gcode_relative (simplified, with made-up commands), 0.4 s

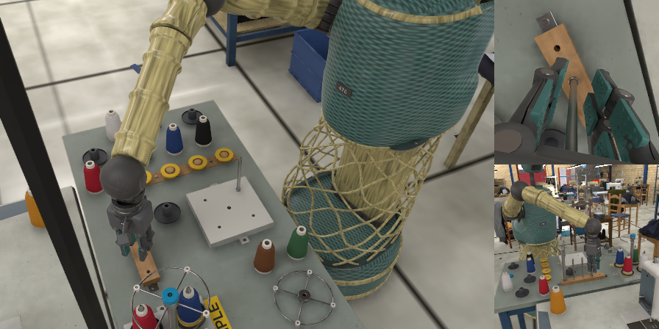R 921 56 77, 0 0 -100, 58 -82 0, 30. Base. Camera 1147 662 980, -47 -52 -71, -78 62 6

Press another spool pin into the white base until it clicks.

G91 G1 X0.1 Y0.1 Z-10.6
